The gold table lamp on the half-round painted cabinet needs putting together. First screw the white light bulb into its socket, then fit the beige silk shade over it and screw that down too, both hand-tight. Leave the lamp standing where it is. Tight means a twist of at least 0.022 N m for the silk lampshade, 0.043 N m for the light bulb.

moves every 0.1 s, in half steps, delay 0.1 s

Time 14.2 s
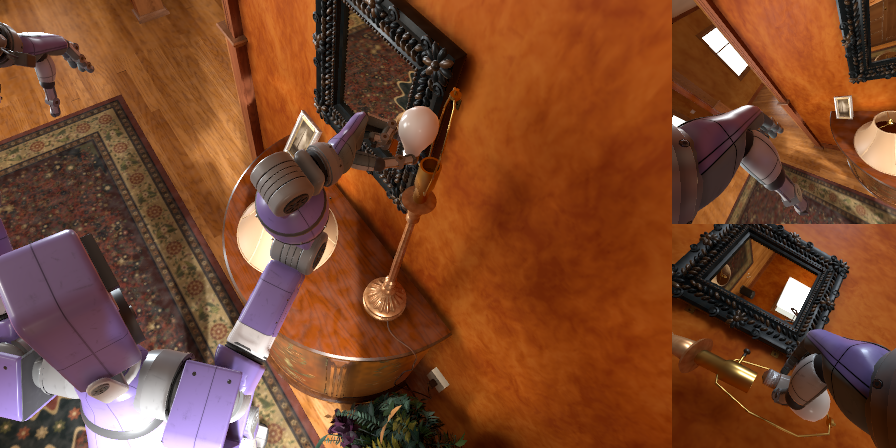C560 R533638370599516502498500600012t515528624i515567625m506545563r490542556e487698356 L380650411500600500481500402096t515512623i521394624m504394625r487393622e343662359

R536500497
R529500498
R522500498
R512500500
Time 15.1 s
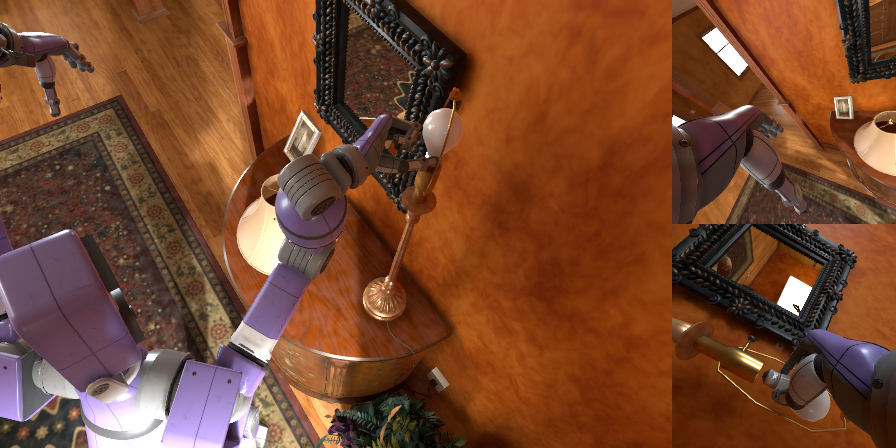C560 R541638369599516502498500600012t515528624i515567625m506545563r490542556e491698354 L380650411500600500481500402096t515512623i521394624m504394625r487393622e343662359

R500506500501500498500t501512497i502485496m500500499r500501500
R500510500
R502512501
R502512501
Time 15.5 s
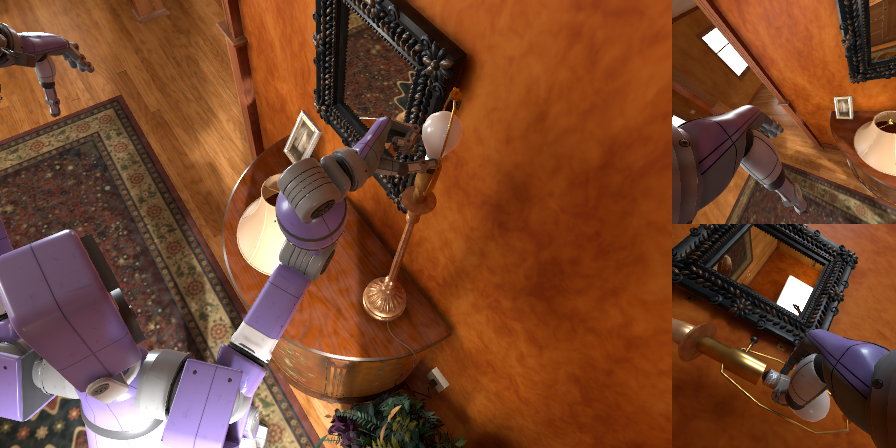C560 R541639370599515502498499600012t515528624i516566625m506545563r490543556e492700354 L380650411500600500481500402096t515512623i521394624m504394625r487393622e343662359

R500512500
R500512500
R500510500
R499512502
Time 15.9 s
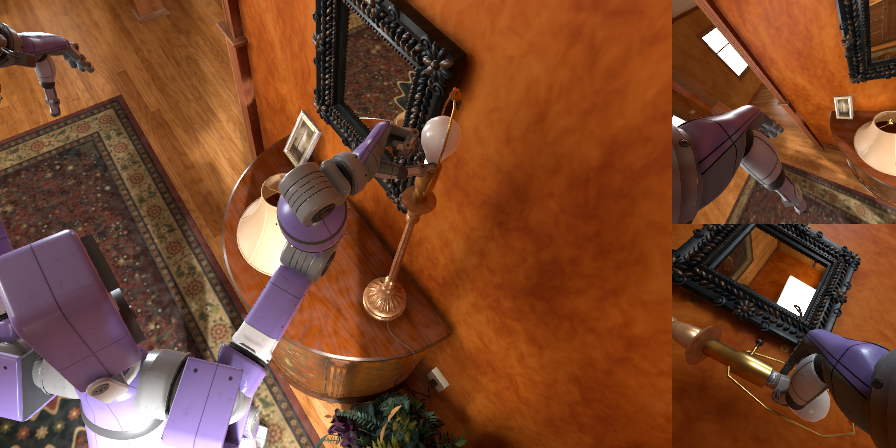C560 R541642370599515502498499600013t515528624i516566625m506545563r490543556e492702354 L380650411500600500481500402096t515512623i521394624m504394625r487393622e343662359

R499510502
R500508500
hold
R500502500
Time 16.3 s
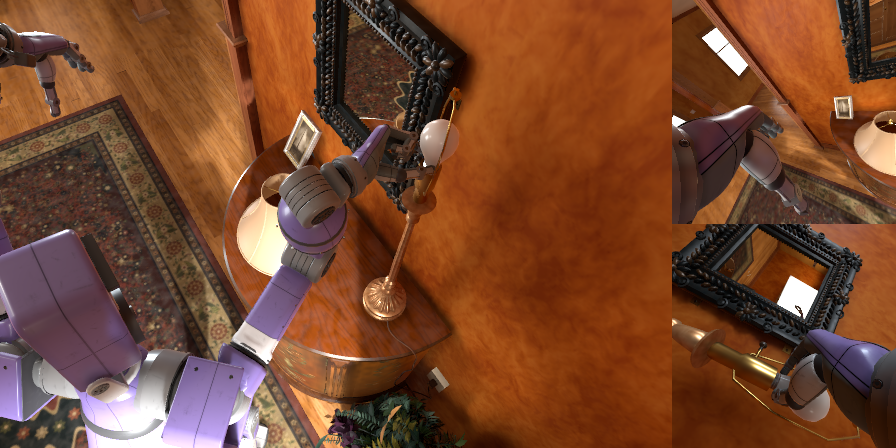C560 R541644370599515502498499600013t515528624i516566625m506545563r490543556e492704355 L380650411500600500481500402096t515512623i521394624m504394625r487393622e343662359

hold
hold
Rt500505499i500496499
Rt500495501i500506501
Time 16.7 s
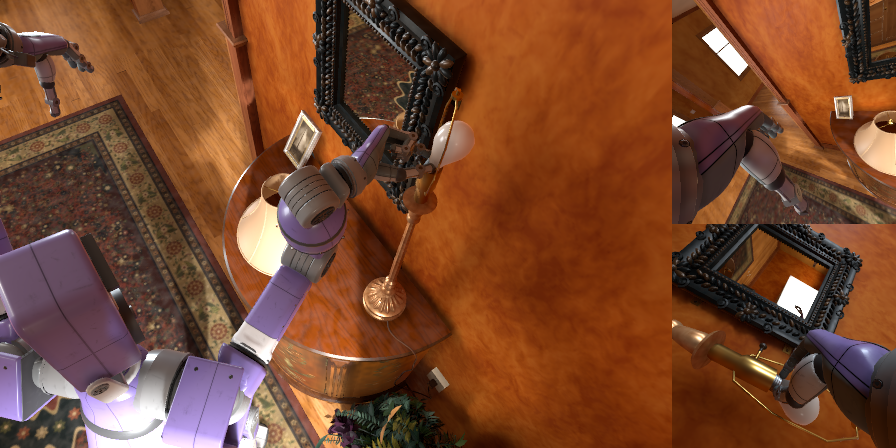C560 R541644370599515502498499600005t516532623i516560624m507545562r490543556e492705355 L380650411500600500481500402096t515512623i521394624m504394625r487393622e343662359

Rt500494501i500507501
R503502499t500494501i500506501
Rt500496500i500504500
Rt499493500i499506500m500499505r500498504
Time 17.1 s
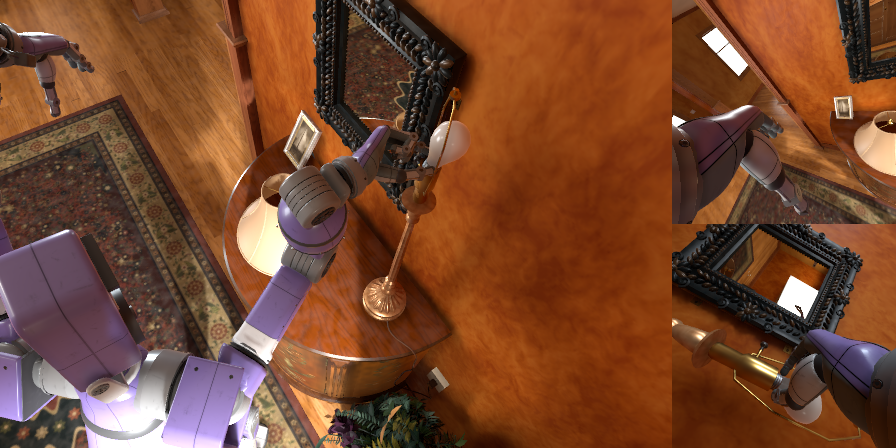C560 R541644370599515502498499600014t515527624i516567625m507545562r490543556e492705355 L380650411500600500481500402096t515512623i521394624m504394625r487393622e343662359

Rt500494500m500498507r500497506
Rt500496500m500499509r500497507
Rm500500506r500499506
Rm500501504
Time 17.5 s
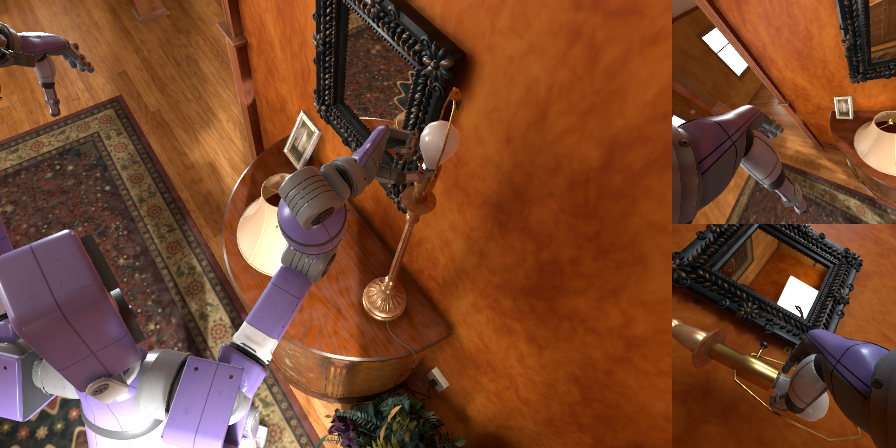C560 R541644370599515502498499600022t515521624i515573625m507543571r490540562e492705355 L380650411500600500481500402096t515512623i521394624m504394625r487393622e343662359

R493500501
R481500501m500500502r500500501
R464500503t500499500i500501500
R451500505
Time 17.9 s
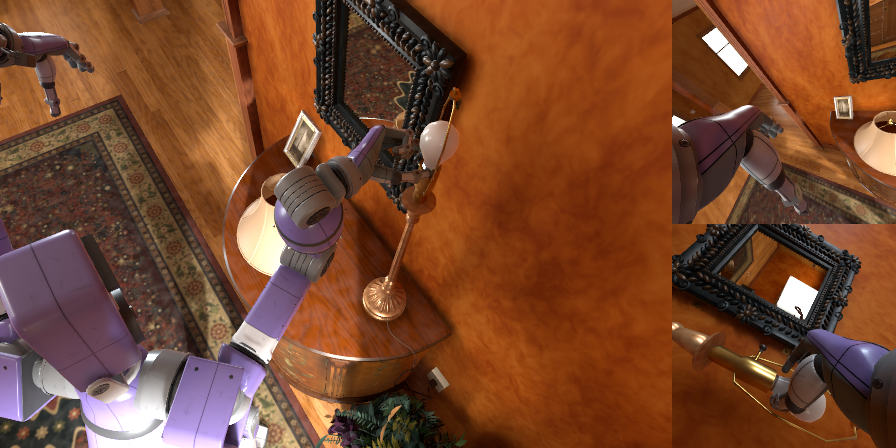C560 R539644370599515502498499600022t515521624i515573625m507543574r490540565e492705355 L380650411500600500481500402096t515512623i521394624m504394625r487393622e343662359

R435504505500500491500t500498500i500502500e463514520
R419512505500500479500e459538523
R413520508503504470500t500497500i500503500e469562519
R423524507511510469500
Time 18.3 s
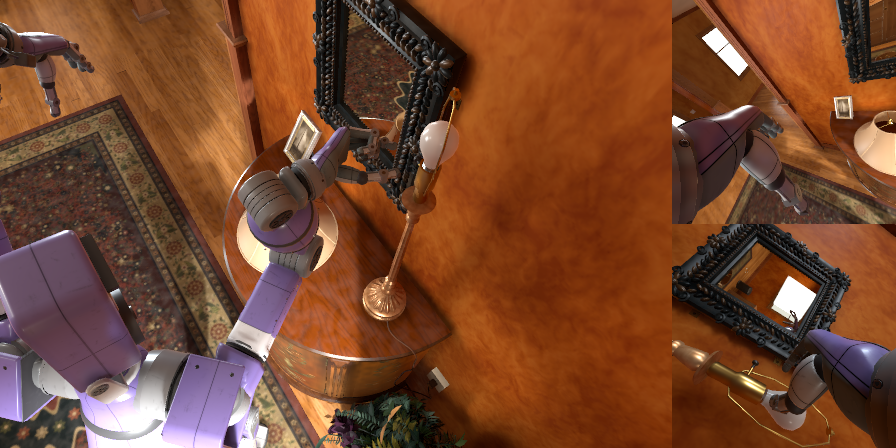C560 R527645371600508502498499600025t515519624i515575625m507543574r490540566e485708359 L380650411500600500481500402096t515512623i521394624m504394625r487393622e343662359

R452528507523518476500t500497500i500502500
R492524507536528488500
R519524506548532497500t500498500i500502500
R528524507552532497500
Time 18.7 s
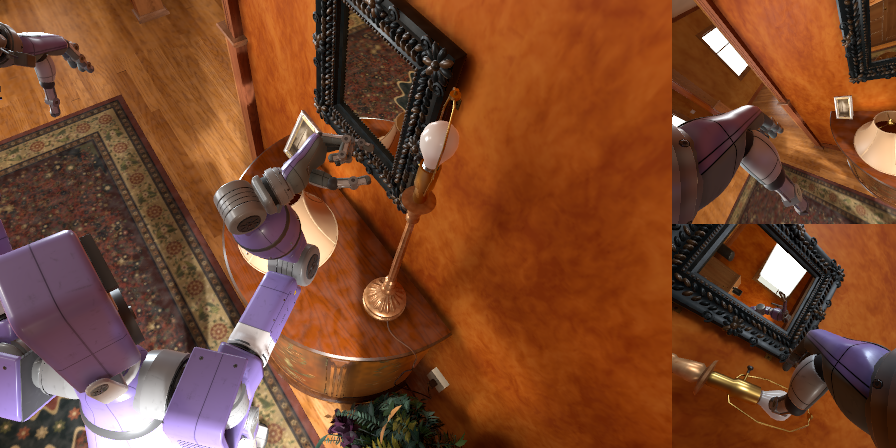C560 R517650371599492485513478597029t515516624i515577625m507543574r490540566e483724360 L380650411500600500481500402096t515512623i521394624m504394625r487393622e343662359

R532526509553526496500t500497500i500503500
R537530512555518492500
R544534511557510489500t500497500i500503500
R549536512560502488500
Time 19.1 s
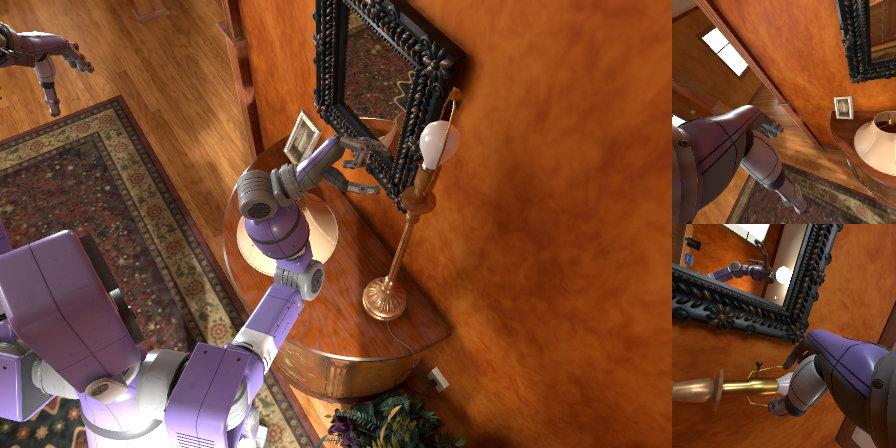C560 R524656373594499467526442577033t515513624i515580625m507543574r490540566e486737356 L380650411500600500481500402096t515512623i521394624m504394625r487393622e343662359

R551532508559494490500t500497500i500503500
R554532506558488491500
R555528501555482492500t500497500i500503500e526538466
R558524496555476497500
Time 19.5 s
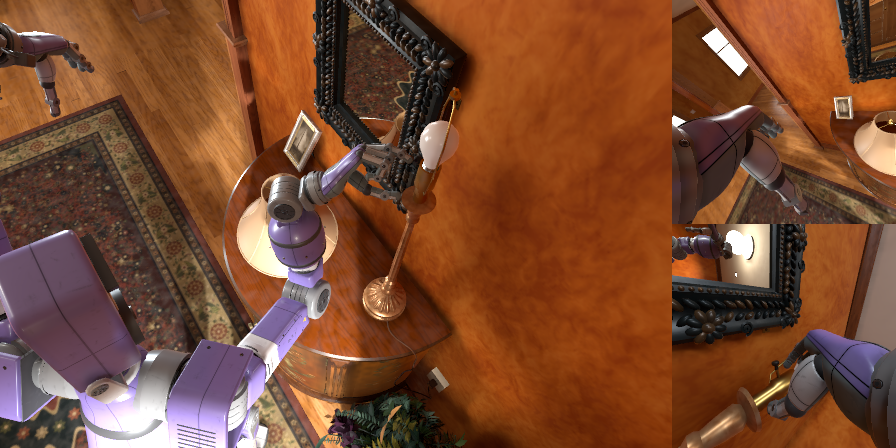C560 R535663374596505473518414548037t514511624i515583625m507543574r490540566e490748349 L380650411500600500481500402096t515512623i521394624m504394625r487393622e343662359

R555520492556474502500t502495500i500503500
R554518489553472507500t505488501
R553516488551470511500t507482501
R550512485552470513500t508473501i500502500
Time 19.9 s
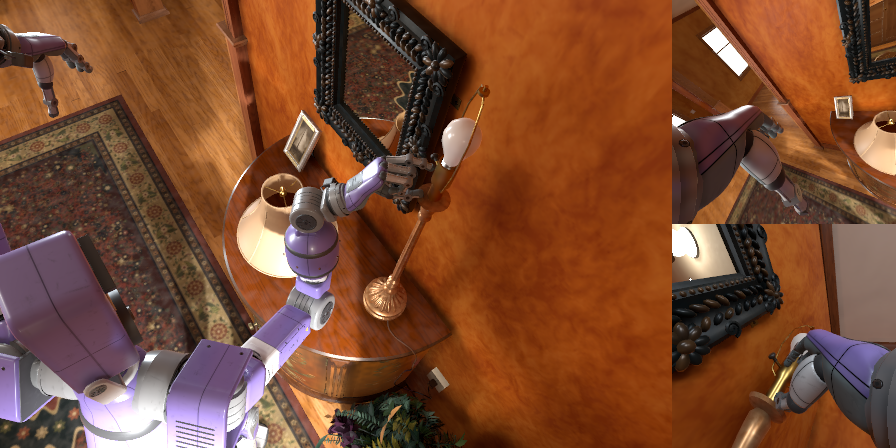C560 R545665373599512495513402514023t511526623i515586625m507543574r490540566e493753345 L379650411500600500481500402096t515512623i521394624m504394625r487393622e343662359

R541508484552470518500t508471501i500498500
R536502481551470520500t505462500i500502501
R530498480551470520500i500499500
R524494477548470520500t497459496i500504500e490480517
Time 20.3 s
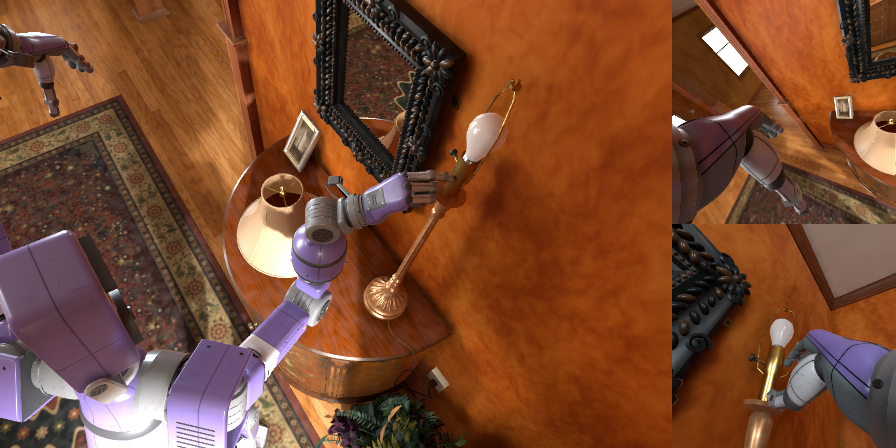C560 R551664369595520523524405480029t523521624i515587626m507543574r490540566e491752347 L380650411500600500481500402096t515512623i521394624m504394625r487393622e343662359

R519492474547470522500t494462495i500501500e489472519
R513488473546470524500t489464492i500503500e486464524
R507484472544470523500t485471492i500502500
R500480472544470523500t485483494e498454520
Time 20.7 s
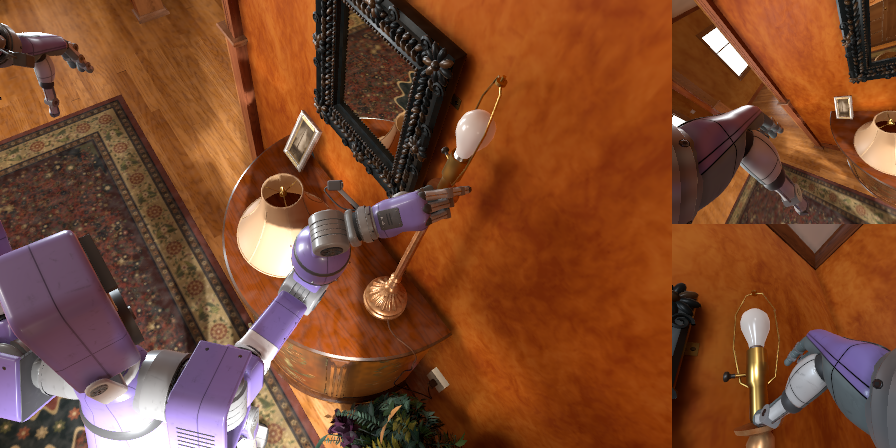C560 R553660364584521550545422456061t525491623i515589625m507543574r490540566e488745352 L380650411500600500481500402096t515512623i521394624m504394625r487393622e343662359

R493474468544470523500t491506502i500497500m500500499e509450512
R488470464545468521500t498522506i500491500m500500497r500501498e500442516
R483466458545468521500t501524507r500500497e502438513
R476468457543466522500t501518504i500496501m500500497r500500497e508438507
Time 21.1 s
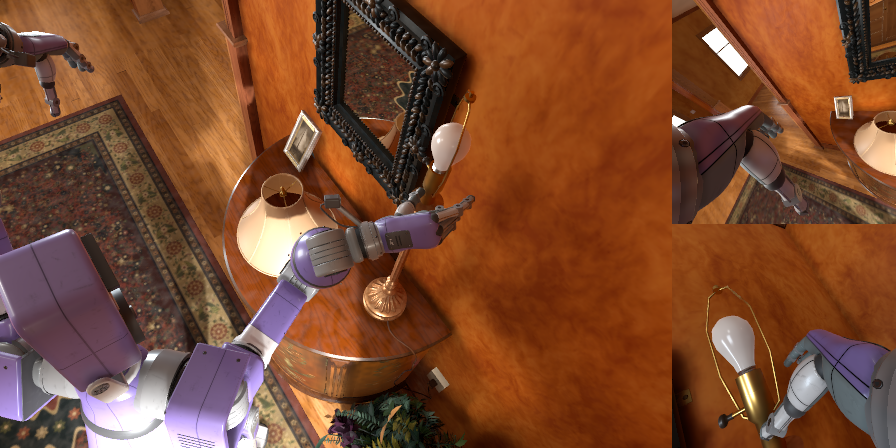C560 R551655358567512573567448447057t514492623i515585625m507543572r490540564e488734356 L380650411500600500481500402096t515512623i521394624m504394625r487393622e343662359

R472470452543466522500t501507500i500509500m500500502r500500502e501430510
R468470447544464523500t501504499e500422509
R465472452541464521500t500500499i500507499e506426501
R462468449539464520500t500499500e502420497
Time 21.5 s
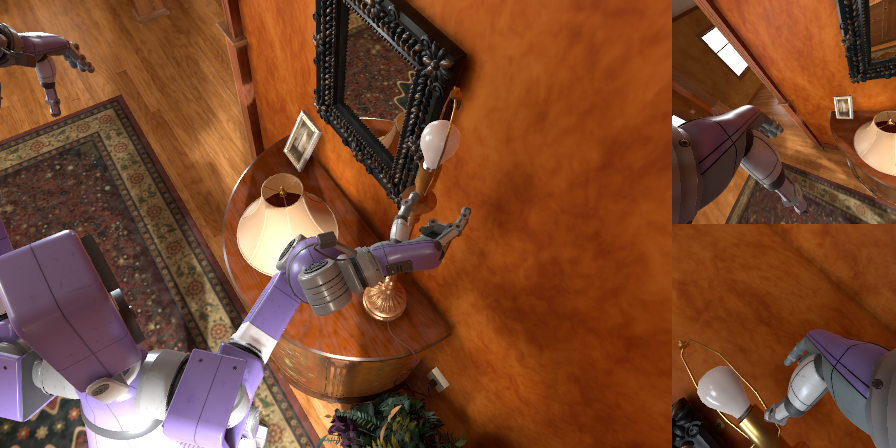C560 R544647349545495589586477455049t515503625i515591626m507543574r490540565e488720358 L380650411500600500481500402096t515512623i521394624m504394625r487393622e343662359

R468470463536468518500e489424499
R475468483532470516500t500499500e476434502
R487476511521478512500
R498480529510490506500
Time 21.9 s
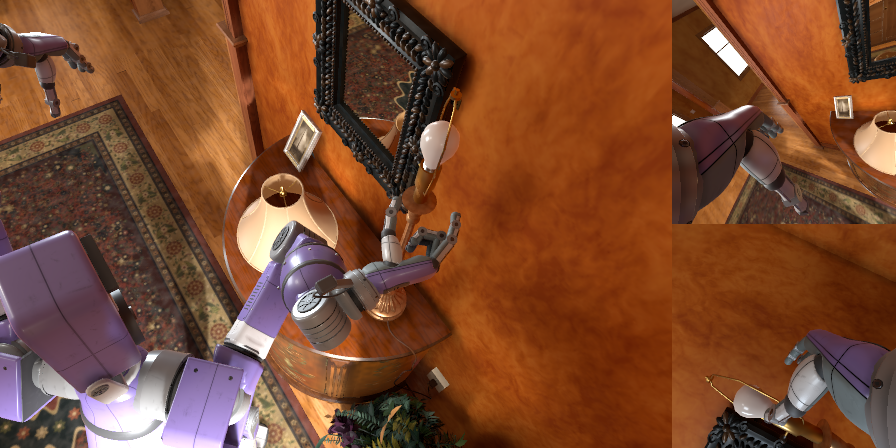C560 R537640342525476594596498473050t515502625i515592625m507543574r490540566e487705358 L380650411500600500481500402096t515512623i521394624m504394625r487393622e343662360

R507492532
hold
R502498504
hold
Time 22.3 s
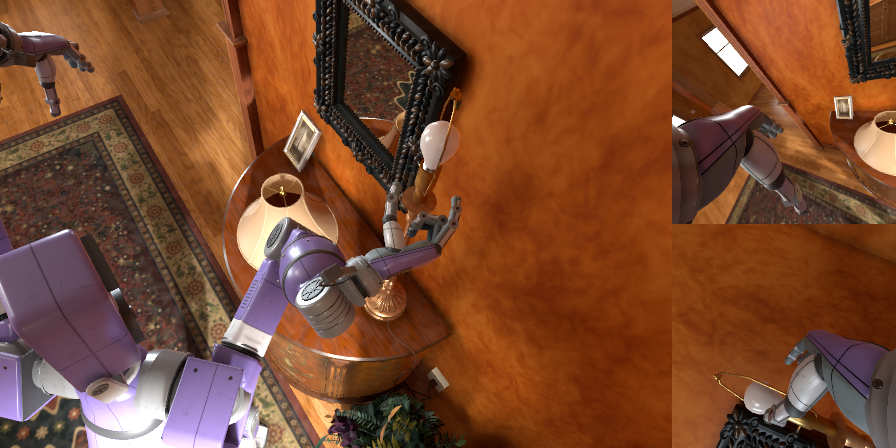C560 R538638347524474594597501476051t515502625i515592625m507543574r490540566e483703359 L380650411500600500481500402096t515512623i521394624m504394625r487393622e343662359

hold
Ri500501500m500500501
Rt500497500i501504500m499501510r500499505
Rt500492500i504508501m498512533r500502526
Rt500490499i505508500m498541547r498528551
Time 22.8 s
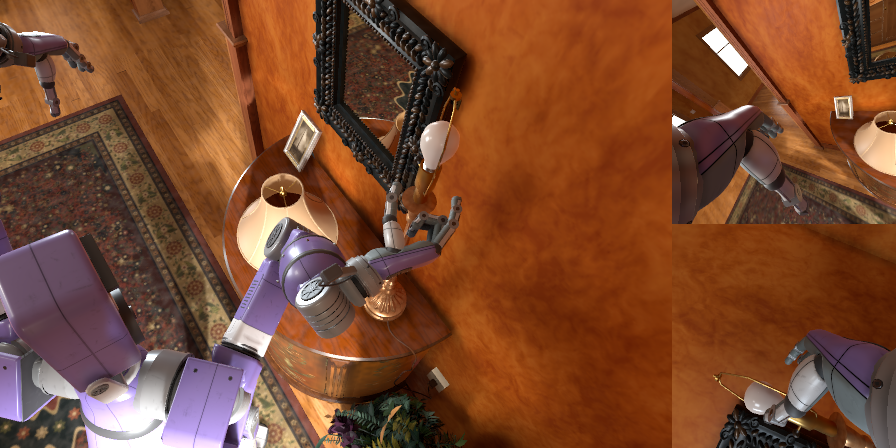C560 R538638347524474594597500475051t515502625i515592625m506543575r490540566e483703359 L380650411500600500481500402096t515512623i521394624m504394625r487393622e343662359

Rt500490499i505508499m498554539r497556549
Ri503505498m500544517r498556528
Rt500496499i501506498m500522502r500536505
Rm500513499r501515498
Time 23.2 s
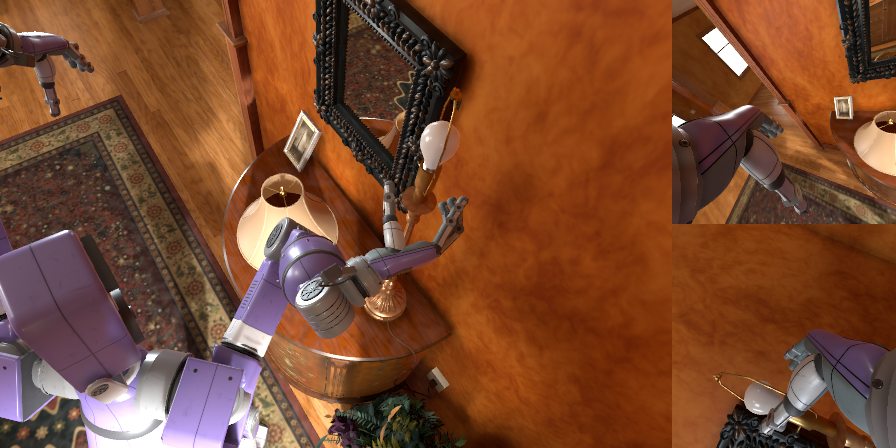C560 R538638347524474594597500475089t515490624i520601626m504588626r487578622e483703359 L380650411500600500481500402096t515512623i521394624m504394625r487393622e343662359

Rr500510498
Rt500503501i500499500m500501500r500504499
R502498508t500503501i500499500m500498500e507510499
R505494519t500503501i500501500m500499500e518524496
